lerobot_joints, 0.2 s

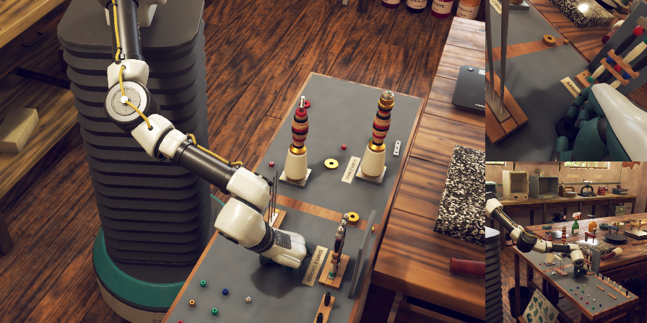R joints 7 55 59 89 -55 -43, 384 -589 856, -2 17 -98, 99 12 0, 17, tips 17 23 107, 17 67 108, 6 43 74, -10 40 66, -21 39 59. Torso joints 451. Base. Camera 332 -1408 1895, -4 74 -67, 100 6 1
{"j1.pos": 6.6, "j2.pos": 54.9, "j3.pos": 58.6, "j4.pos": 88.5, "j5.pos": -54.5, "j6.pos": -42.8, "grip.pos": 18, "thumb_x.pos": 16.9, "thumb_y.pos": 22.6, "thumb_z.pos": 106.6, "index_x.pos": 17.2, "index_y.pos": 66.8, "index_z.pos": 107.9, "middle_x.pos": 6.5, "middle_y.pos": 43.2, "middle_z.pos": 73.8, "ring_x.pos": -10.1, "ring_y.pos": 40.1, "ring_z.pos": 65.8, "little_x.pos": -21.1, "little_y.pos": 39.0, "little_z.pos": 59.5, "t1.pos": 450.8, "forward.pos": 0.0, "left.pos": 0.0, "turn_left.pos": 0.0}

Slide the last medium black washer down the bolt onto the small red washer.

{"j1.pos": 6.8, "j2.pos": 54.7, "j3.pos": 58.3, "j4.pos": 88.6, "j5.pos": -54.5, "j6.pos": -43.2, "grip.pos": 15, "thumb_x.pos": 16.9, "thumb_y.pos": 23.6, "thumb_z.pos": 106.6, "index_x.pos": 17.2, "index_y.pos": 65.8, "index_z.pos": 107.9, "middle_x.pos": 6.5, "middle_y.pos": 43.4, "middle_z.pos": 73.2, "ring_x.pos": -10.2, "ring_y.pos": 40.2, "ring_z.pos": 65.7, "little_x.pos": -20.8, "little_y.pos": 38.9, "little_z.pos": 59.5, "t1.pos": 450.7, "forward.pos": 0.0, "left.pos": 0.0, "turn_left.pos": 0.0}
